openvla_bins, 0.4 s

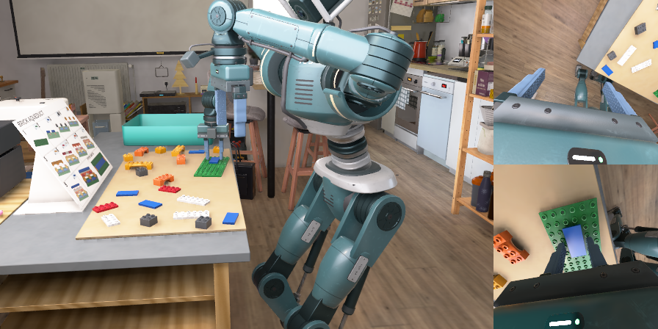R -120 -31 1674, 2 96 28, 100 1 -9, 40. L -33 -81 910, 1 96 29, -34 -27 90, 110. Base. Camera 487, -2 -96 -29

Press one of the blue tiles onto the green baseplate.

128 128 128 128 128 128 27 128 128 128 128 128 128 255 128 128 128
